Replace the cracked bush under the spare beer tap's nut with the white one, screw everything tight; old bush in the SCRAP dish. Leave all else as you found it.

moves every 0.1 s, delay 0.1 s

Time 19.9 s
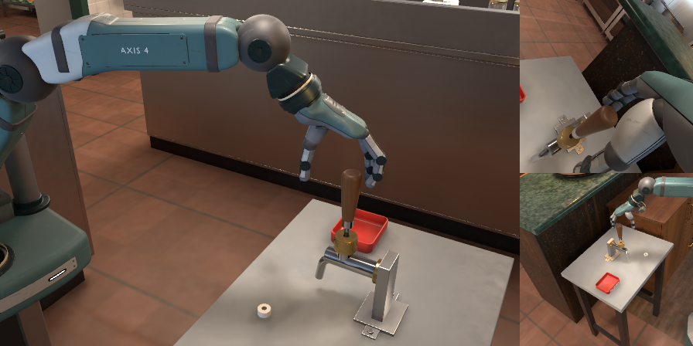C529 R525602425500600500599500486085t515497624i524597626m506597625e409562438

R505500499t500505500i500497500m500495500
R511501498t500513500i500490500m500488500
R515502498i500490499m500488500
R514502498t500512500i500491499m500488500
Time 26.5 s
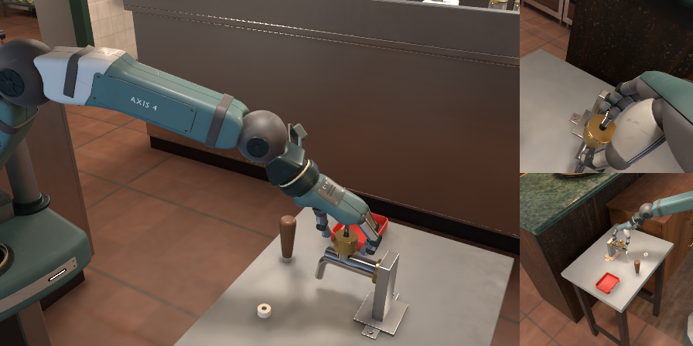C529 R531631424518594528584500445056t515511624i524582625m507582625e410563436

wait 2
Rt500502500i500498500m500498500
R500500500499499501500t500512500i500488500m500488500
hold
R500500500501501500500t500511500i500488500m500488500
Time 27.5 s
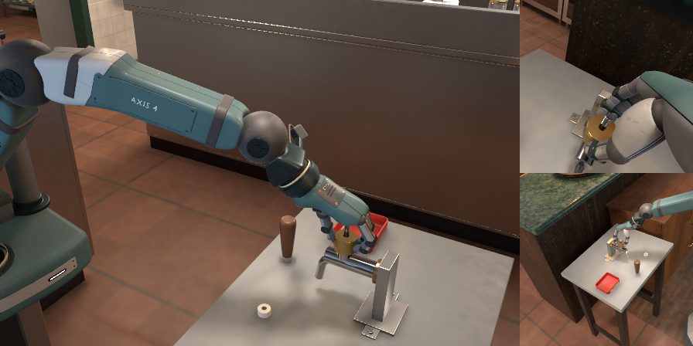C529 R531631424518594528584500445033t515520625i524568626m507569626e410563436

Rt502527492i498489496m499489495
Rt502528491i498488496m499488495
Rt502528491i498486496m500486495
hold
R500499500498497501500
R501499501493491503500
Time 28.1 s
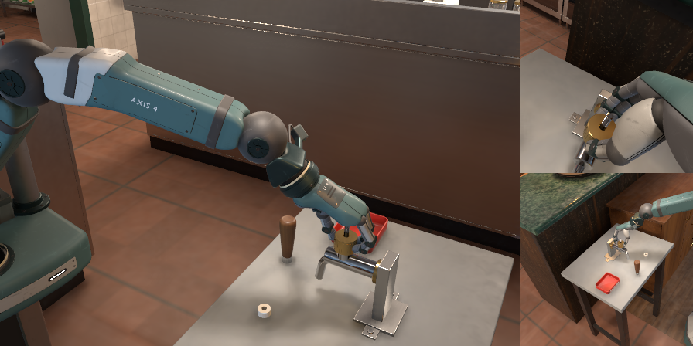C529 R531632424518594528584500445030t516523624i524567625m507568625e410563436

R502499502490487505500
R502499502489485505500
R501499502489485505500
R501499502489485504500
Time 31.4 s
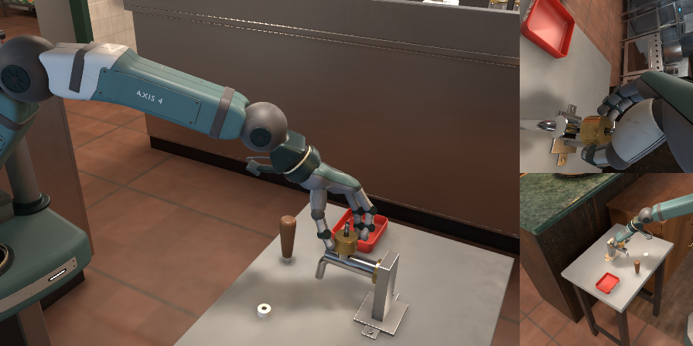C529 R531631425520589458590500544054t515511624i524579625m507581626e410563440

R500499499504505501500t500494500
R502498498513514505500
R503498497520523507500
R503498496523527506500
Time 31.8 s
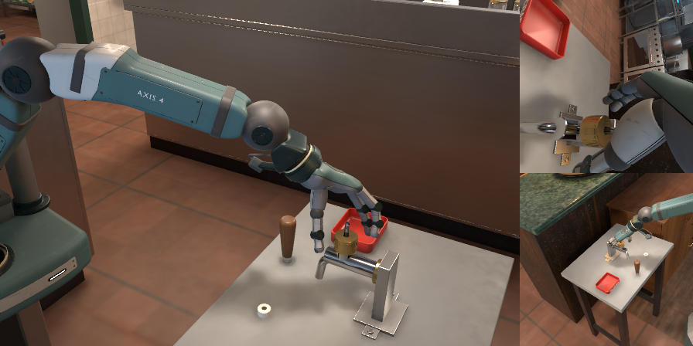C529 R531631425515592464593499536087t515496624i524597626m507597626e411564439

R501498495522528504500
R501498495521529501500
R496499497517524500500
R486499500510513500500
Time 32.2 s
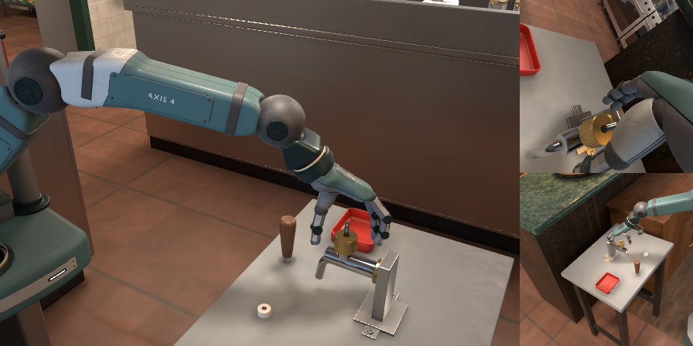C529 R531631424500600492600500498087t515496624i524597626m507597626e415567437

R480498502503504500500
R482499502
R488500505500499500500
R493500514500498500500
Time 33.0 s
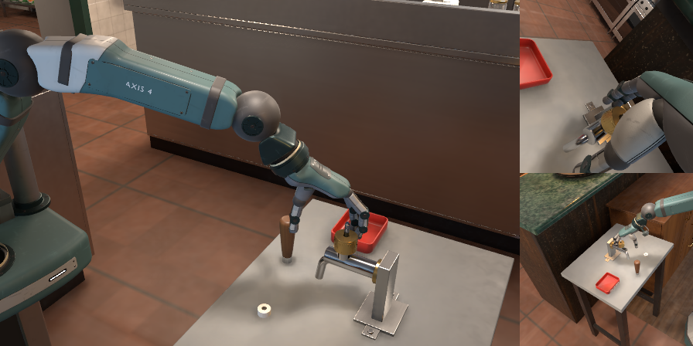C529 R522630431500600500599500489089t515496624i524597625m507603625e406560440

R479500492500501501500m499492500
R482499482500503501500m497492500
R489500473500505500500m497494501
R498501469500506500500m497499501
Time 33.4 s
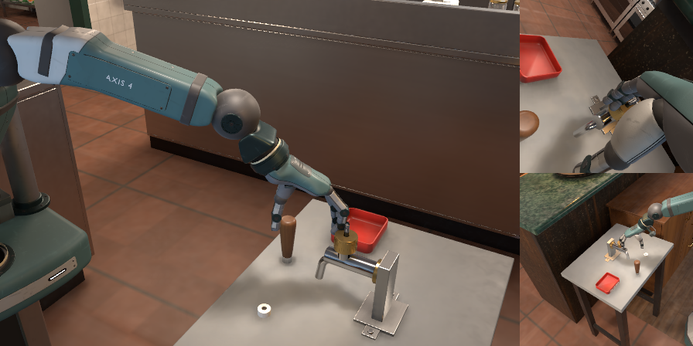C529 R514630431500600500599500489085t515496624i524597625m509594625e399556440

R506501472501505501500m497503501
R514501477500504501500m499504500
R519501485i499509499m500504500
R522501495500500500500i500514498
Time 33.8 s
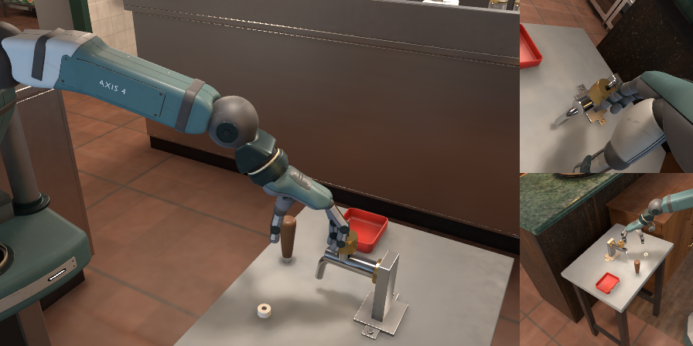C529 R514630421500600500598500482080t515496624i523586627m505594626e401557437

R521501507500498500500i502515497
R517500518500496500500i503511497
R510499524500495500500
R503499527500495500500i503500500
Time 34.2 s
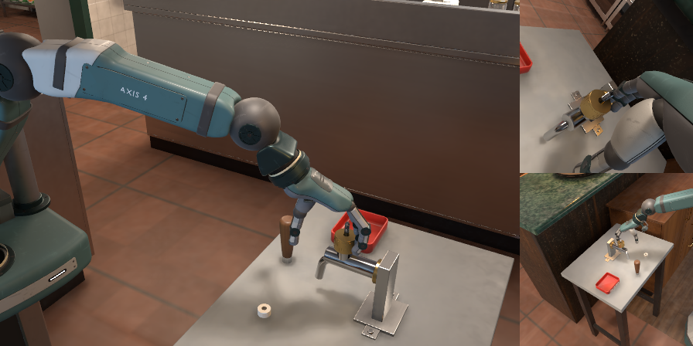C529 R522630422500600500599500484089t515496624i522603624m506597626e407561437

R495500525500496499500i501496501
R488500521500497499500i500494502m502496500
R483499513500498500500
R479499502m501492500
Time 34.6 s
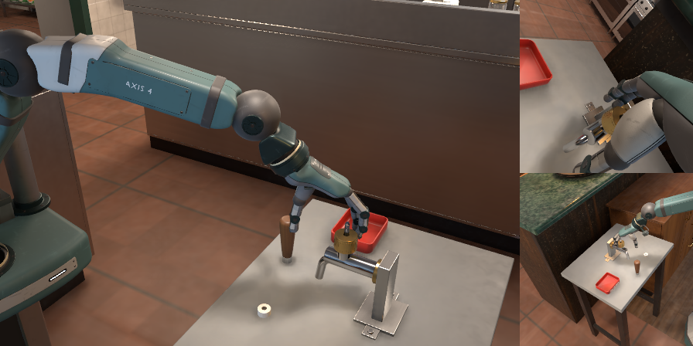C529 R522630431500600500599500489091t515496624i525600625m506603625e406560440

R479499492500502500500m499492500
R482499482500504500500m498492500
R489500474500505500500
R498501470500506501500
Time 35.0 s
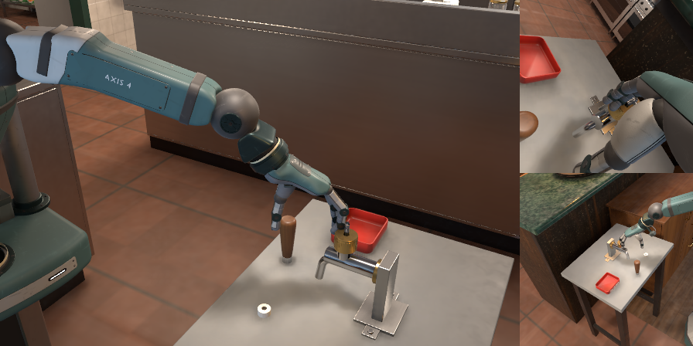C529 R514630431501600500599499488085t515496624i524598626m509593625e399556440

R506502472500505501500m497504500
R514503476500504501500i498504499m499504500
R519503484i498509498m500504500
R522501495i499515497
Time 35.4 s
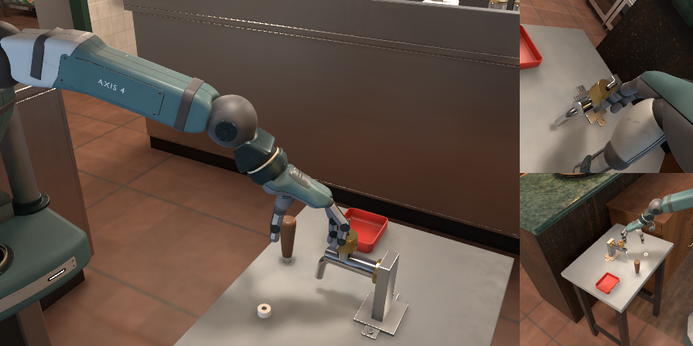C529 R515629421500600500598500483079t515496624i524586627m506594625e401557438

R521501507500498500500i502516497
R517500517500496500500i502512497
R512499519500496500500i503505499
R511500511i503501500
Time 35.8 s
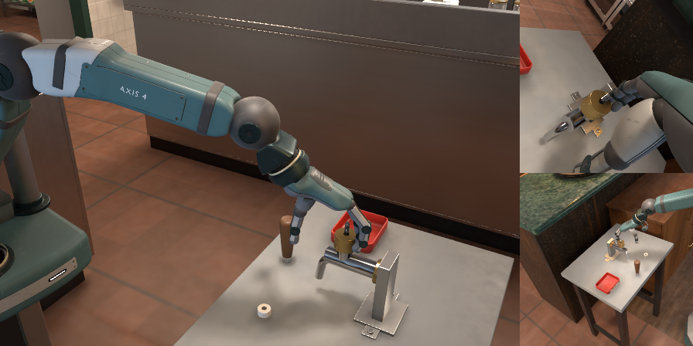C529 R522630422500600500599500484089t515496624i522603624m507597625e407561437

R509500503i501495501
Ri500494502
Ri500494501
Ri500497501
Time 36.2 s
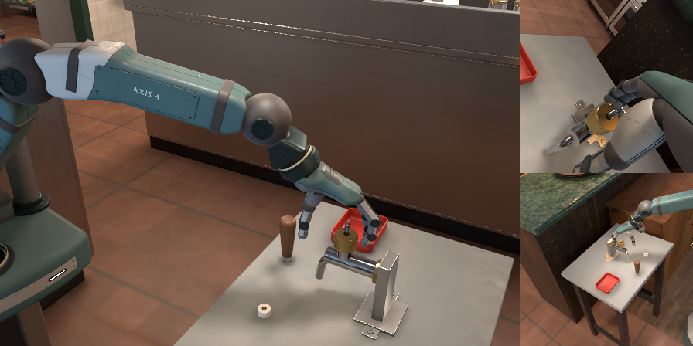C529 R526630425500600500599500486088t515496624i524600624m507597625e410563438

hold
hold
hold
R500500499
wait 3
R496499500
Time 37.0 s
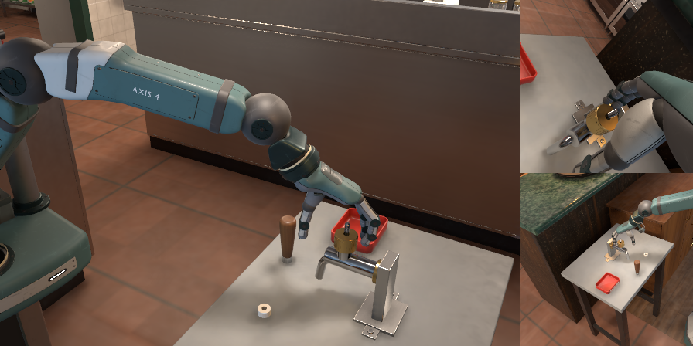C529 R526630425500600500599500486086t515496624i524597625m507597625e410563438

R492499502
R491499511500498500500
R493500519500497500500
R490500521500496500500
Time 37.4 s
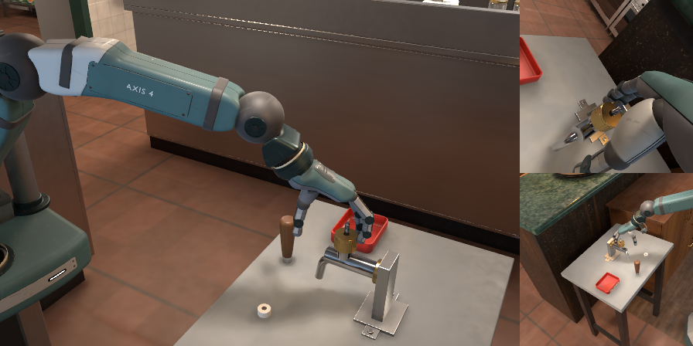C529 R523629427500600500599500487089t515496624i524598625m506601625e408561438

R485499517
R480499507m500493501
R478499496500501500500m499492501
R480500486500503501500m498491501
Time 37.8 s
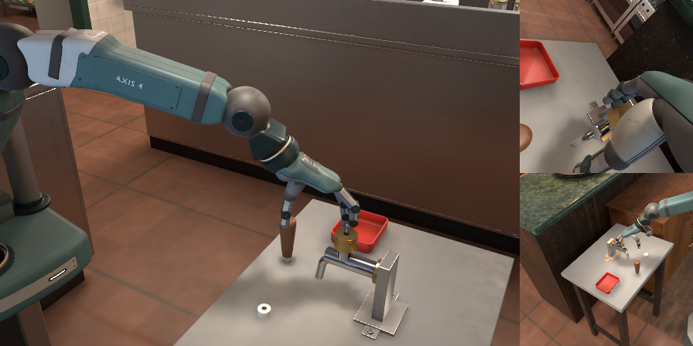C529 R518629433501600500600499490089t515496624i524597625m509602625e403558440

R485500477500505501500m497492501
R494501470501506501500
R502502470500506500500m496501500
R511502475500504500500m498503500
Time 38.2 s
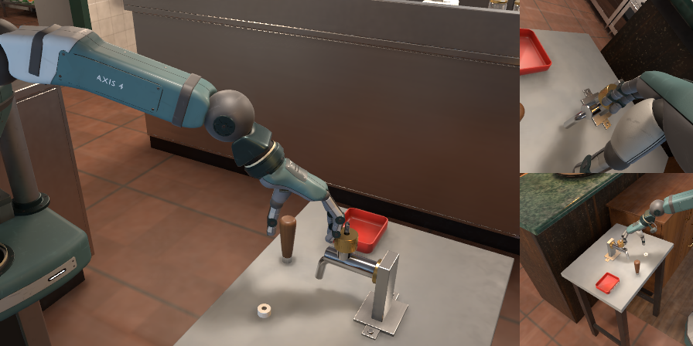C529 R513629425500600500599500485082t515496624i524594626m507592626e398556439

R518501483i500505499m500504500
R521501493i501509499m501504500
R520501504500499501500i502509498
R516500514500497500500
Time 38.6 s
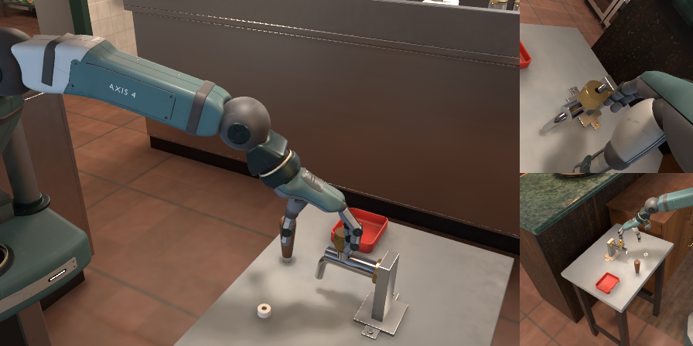C529 R519629419500600500598500482087t515496624i523598625m506596626e404559437

R513500519500496500500
R511500514
R511500506i501497501
Ri500497501
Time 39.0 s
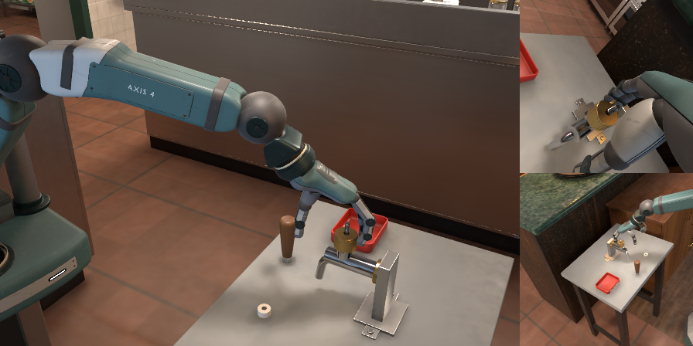C529 R524629425500600500599500486088t515496624i524601624m506597626e409562438

Ri500497501
hold
hold
R506501499t500506500i499494500m500495500
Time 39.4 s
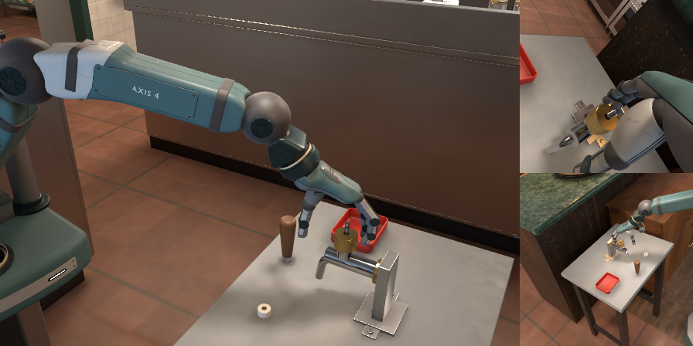C529 R526629425500600500599500486087t515496624i524598625m506597626e410563438

R510501499t500512500i499488500m500489500
R513502498t500511500i500488500m500489500
R512502498t500511500i500488500m500488500
R508501499t500511500i500488500m500488500
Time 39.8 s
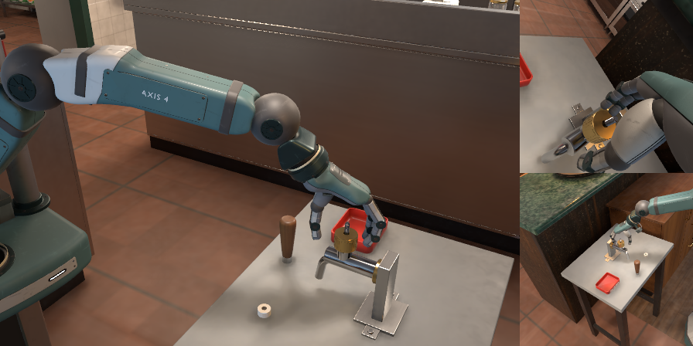C529 R530630424500600500599500486064t515507625i524586625m506587626e413565437

Rt500510500i500488500m500488500
Rt500510500i500488500m500487500
Rt500509500i500495500m500494500
Rt500510500i500494500m500494500
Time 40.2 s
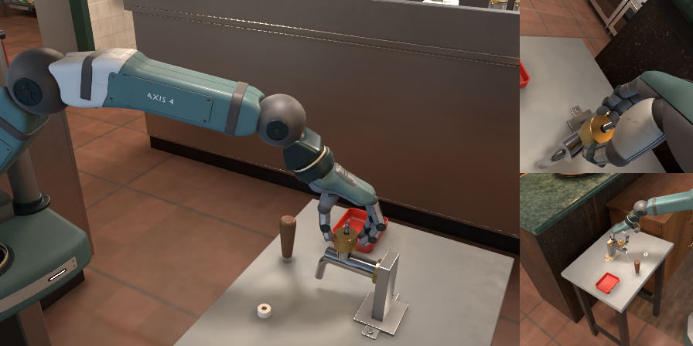C529 R531630424500600500599500486037t515519625i524571626m506571626e415567437

Rt500501499i500498499m500498499
Rt500504498i500496499m500496498
Rt501510497i499494498m500494497
Rt501512498i499494499
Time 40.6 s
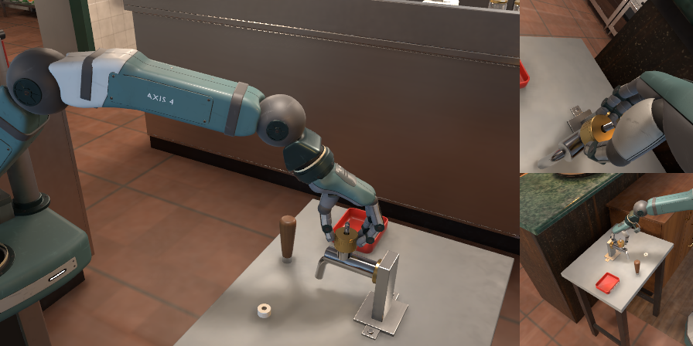C529 R531630424500600500599500486033t515521624i524569625m506568625e415567437

Rt501512498i499493499m500494499
R500499500
R500493500
R500485500
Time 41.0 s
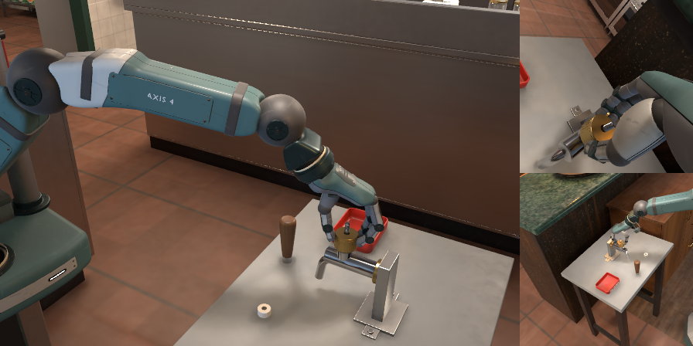C529 R531630424500600500599500486031t515522624i524568625m506568625e415567437

R500475499
R499468499
R498466498
R497469497
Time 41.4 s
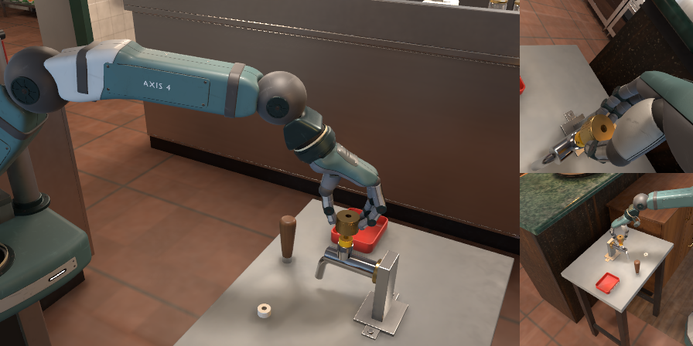C529 R531620424500600500599500486031t515522624i524568625m506568625e414566437

R492481491500502500500
R487496485500503500500
R483513481500504500500
R483526480500504500500
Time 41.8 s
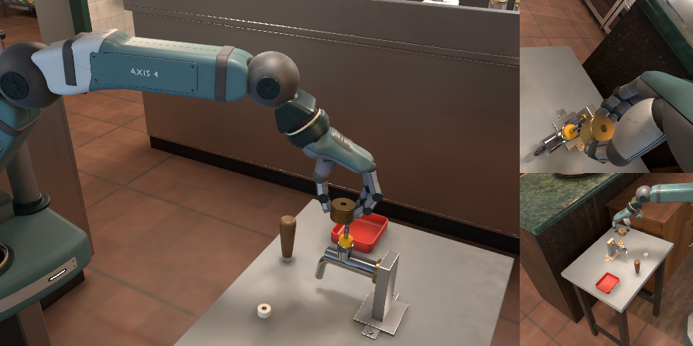C529 R527614420500600500599500483031t515522624i524568625m506568625e411564436

R483539480500504500500
R484546481500503500500
R487551484500503501500
R490552488
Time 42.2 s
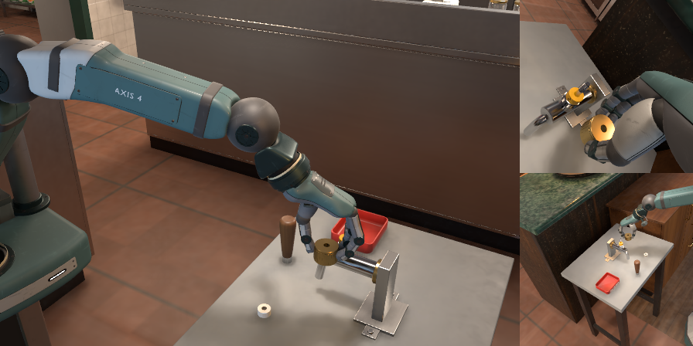C529 R520630412500600500598500478031t515522624i524568625m506568625e407561435

R493551492500502500500
R495547494
R497540496
R499532498
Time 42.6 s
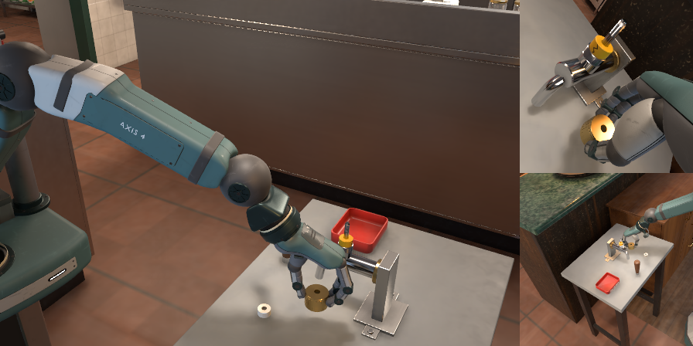C529 R518650409500600500597500476031t515522624i524568625m506568625e409563433

R499522499
R499514500
R500507500
hold
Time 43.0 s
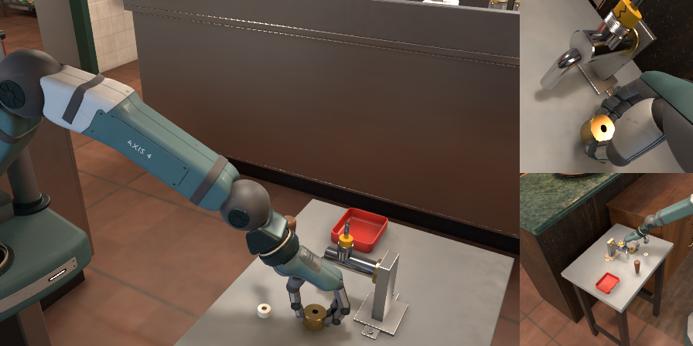C529 R518659409500600500597500476031t515522624i524568625m506568625e413566432

hold
R500500500500500499500t500509499i499495499m500496499
Rt500503500i500498500m500499500
R500500500500500499500t500499500i500501500m500501500
Rt500497500i500503500m500503500
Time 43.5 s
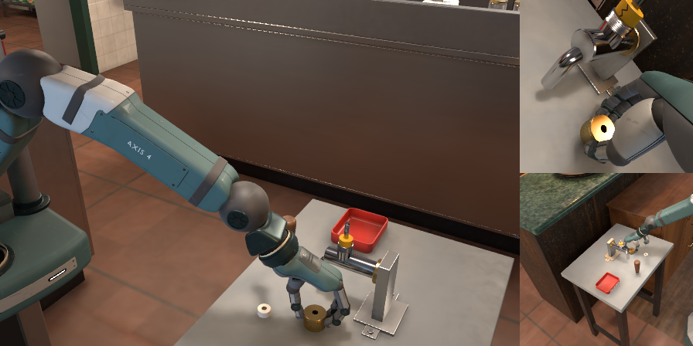C529 R518659409501600500597499475032t515521624i524568626m506568626e413566432

Rt500495500i500505500m500505500
Rt500486500i500517500m500517500
Rt500490500i500514500m500514500
R499496500499500497500t500503500i500500499m500500499
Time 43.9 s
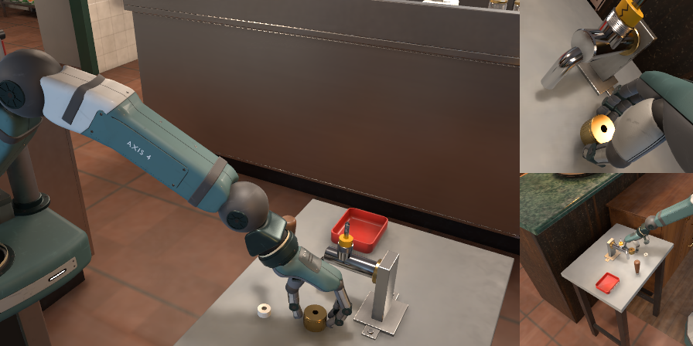C529 R518659409501600500597499475046t515515625i524575626m506575626e413566432

R498488500498500490500i500493500
R497478501496500485500t500508500i500493500
R497469503496499483500m500498500
R500462505496499483500
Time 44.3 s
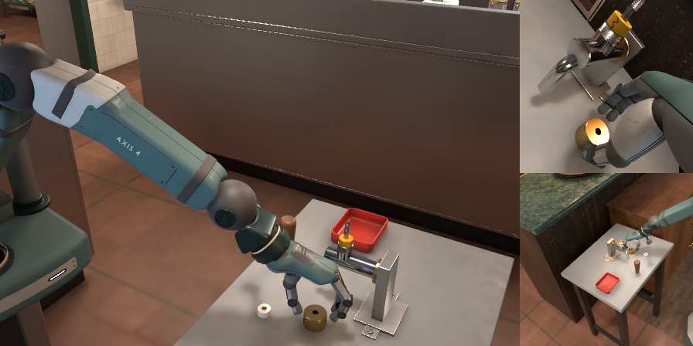C529 R518655409513599497596487476044t515517625i524576626m506576625e408562433

R504456508497499485500
R507453510498498490500
R510451512499497495500
R512451514499497498500
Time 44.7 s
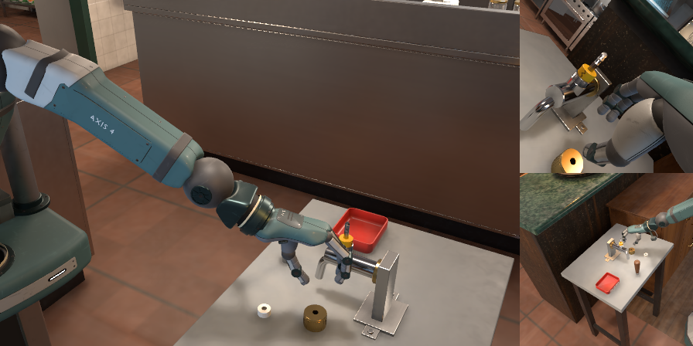C529 R520638412533594493592467478042t515518625i524575626m506576625e399557436

R513453516500497499500
R513459516500497500500
R513467516500497500500
R514478515500497502500
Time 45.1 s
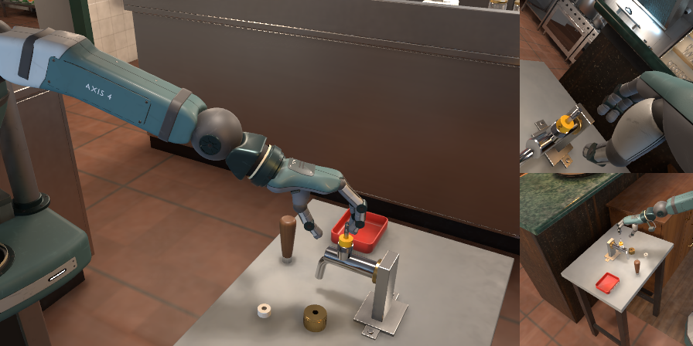C529 R525619418534594493592465483042t515518625i524575626m506576625e396555438

R514492514501497507500
R512507511502498512500
R509521507503499516500
R506529503503500517500
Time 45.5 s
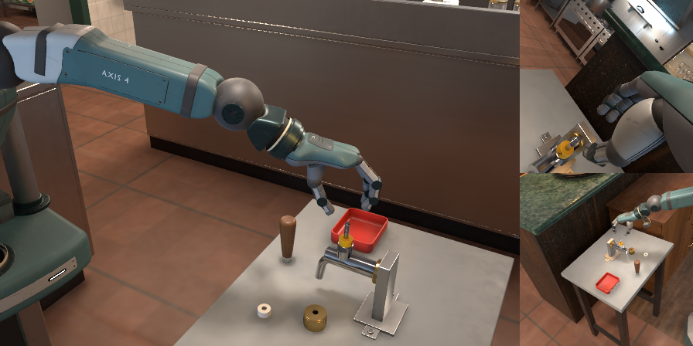C529 R530614423526596496595474486042t515518625i524575626m506576625e402558439

R505532501502500518500
R503529501502500515500
R502522500501500508500
R500514500500500503500
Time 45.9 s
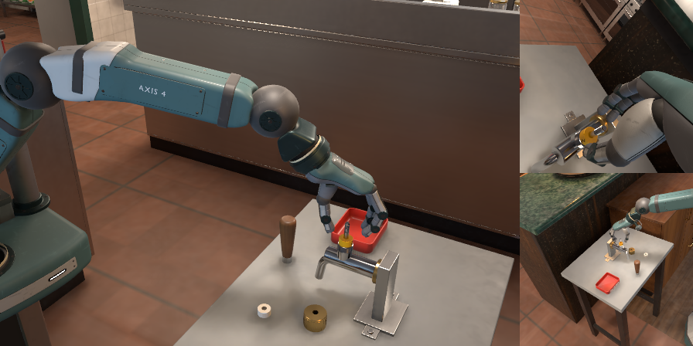C529 R531627424502600500599498486042t515518625i524575626m506576625e413565437

hold
R500502500500500500500
hold
hold
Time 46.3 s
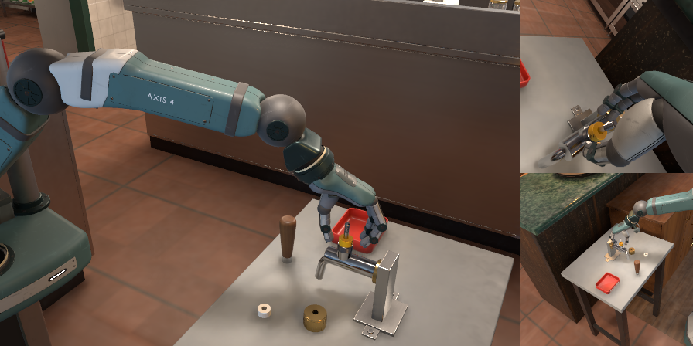C529 R531630424500600500599500486042t515518625i524575626m506576625e415567437

R499500500500500499500t500510500i500489500m500490500
Rt500512500i500487500m500488500
Rt500512500i500487500m500488500
R501500499m500495500
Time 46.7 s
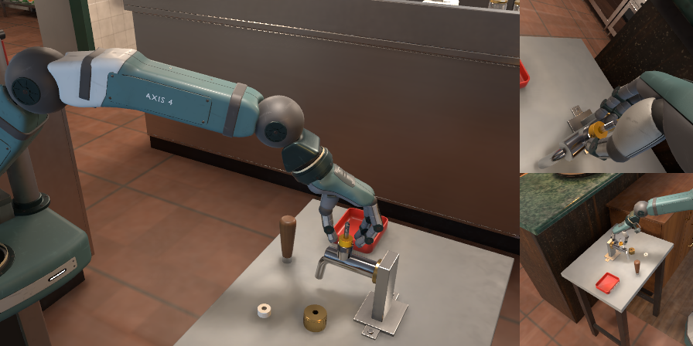C529 R531630424501600500599499486023t515527625i524565626m506566625e415566437

R501500499500500501500t500504500i500496500m500495500
R500500500t500502499i500498499m500499499
Rt501506498i499497499m500498499
Rt501510496i499496498m500497498
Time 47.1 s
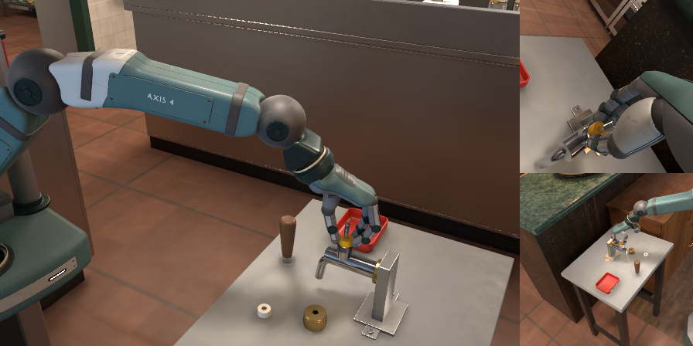C529 R531630424500600500599500486017t515529625i524560626m506562625e415567437

Rt501510497
Rt501510497i499494498m500495498
R500499500
R500493500m500496499
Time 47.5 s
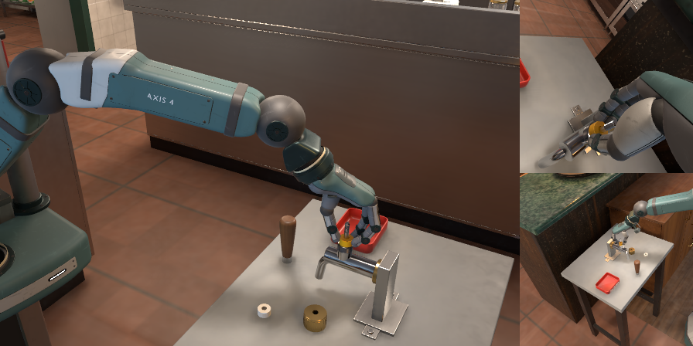C529 R531630424500600500599500486015t515531624i524560625m506561624e415567437

R500485499i499495499
R500476499
R500470500500500499500
R501470504499499495500
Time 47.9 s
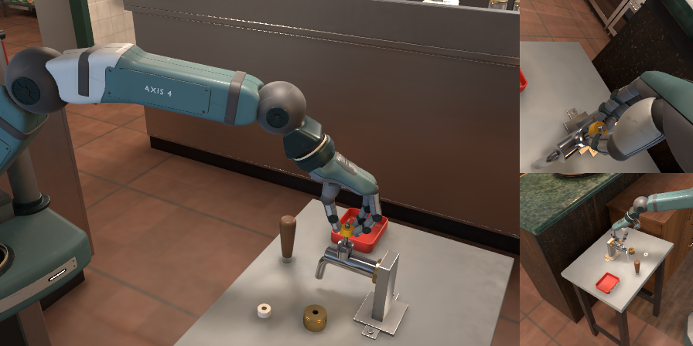C529 R531624424500600500599500486015t515531624i524560626m506561625e414566437

R501475509499498490500
R504486518498497485500
R507498527499496483500
R510510536499494482500
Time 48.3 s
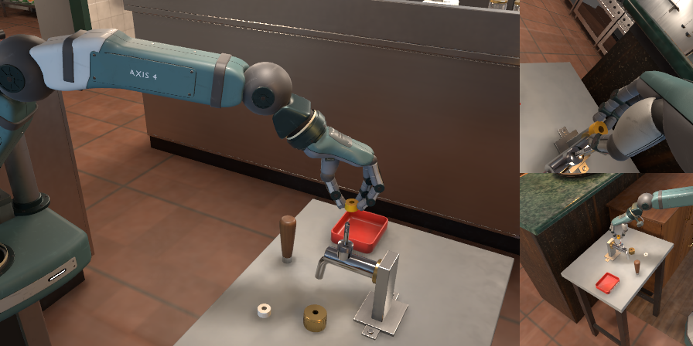C529 R533615429515599498598484489015t515531624i524560626m506562625e409562439

R512518541499493482500
R514524543499493487500
R516527544500493493500
R517529543500493497500
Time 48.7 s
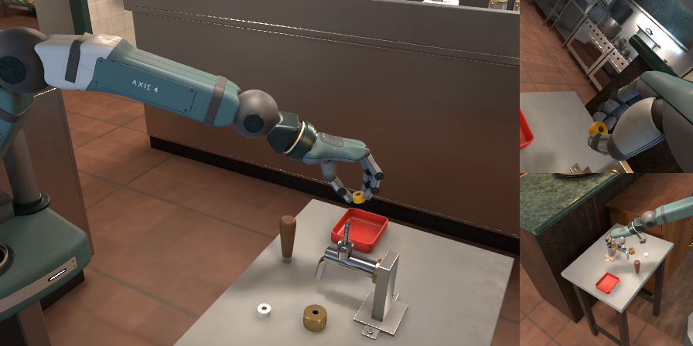C529 R539623445535593499593465499015t515531624i524560626m506562625e407561443

R516530542500494498500
R514532540501494499500
R514533538501495499500
R512532533500495499500
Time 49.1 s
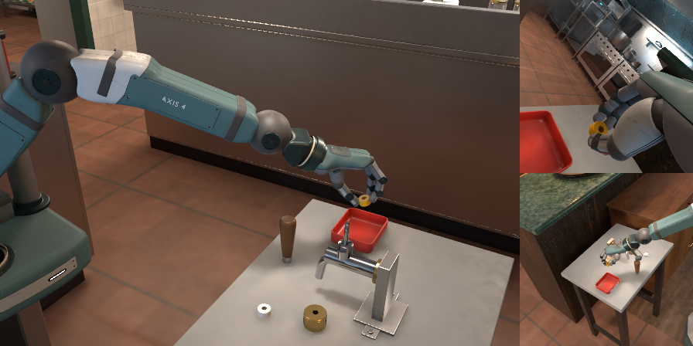C529 R546635461537593503593463506015t515531624i524560626m506562625e415567448

R509530526500496500500
R506526518500497502500
R504521510500499505500
R502512505
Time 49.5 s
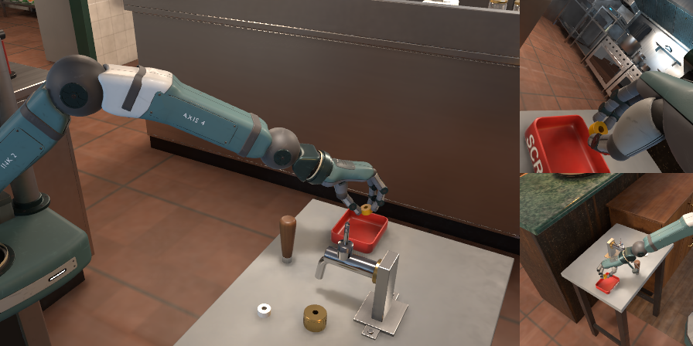C529 R549647471536593504593464511015t515531624i524560626m506562625e423574452

hold
hold
hold
R501511499
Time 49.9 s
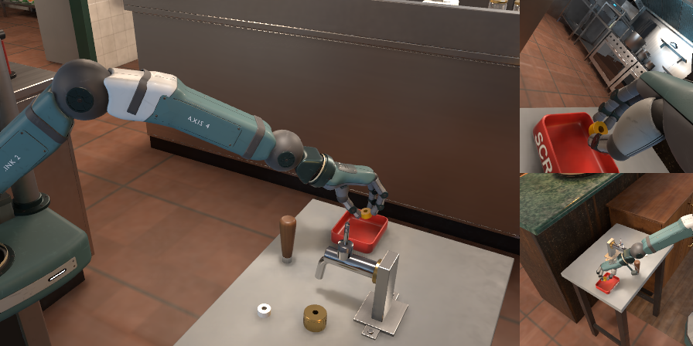C529 R549649472533594504594466511015t515531624i524560626m506562625e424576452

R501521499
R501524499t500509498m500495498
R500518500
R499510500
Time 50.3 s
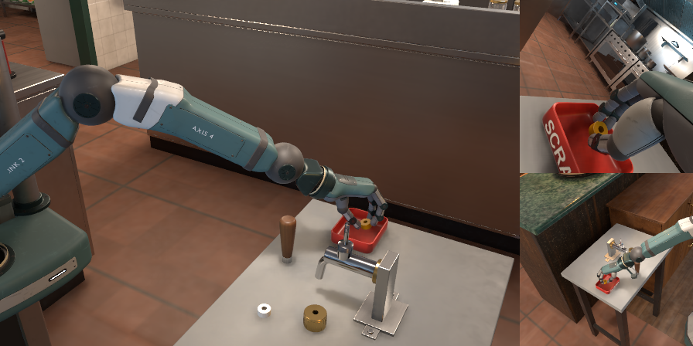C529 R550656471533594504594467511015t515531624i524560626m507561625e426578453

hold
R500500500
hold
Rt500507499i499496499m500497499
R500500500500500501500t500502500i500499500m500499500
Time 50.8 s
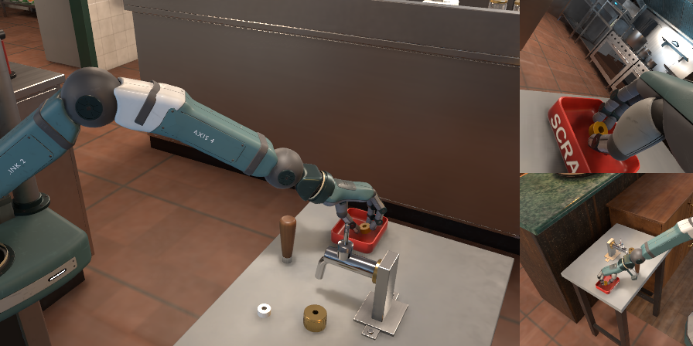C529 R550658471533594504594466511015t515531624i524559626m507561625e427579453

R500500500499500502500t500499500i500501500m500501500
Rt500497500i500503500m500503500
R500499500t500495500i500505500m500505500
Rt500494500i500509500m500507500
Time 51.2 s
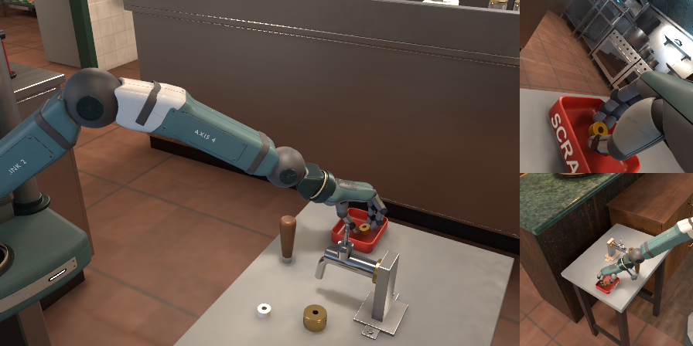C529 R550658471531595504594468512019t515529625i524561626m507563625e428580453

Ri500507500m500504500
Ri500504500
R499495500500500498500t501490500i500508500m500508500
R499483500501500494500t501481499i500515500m500515500
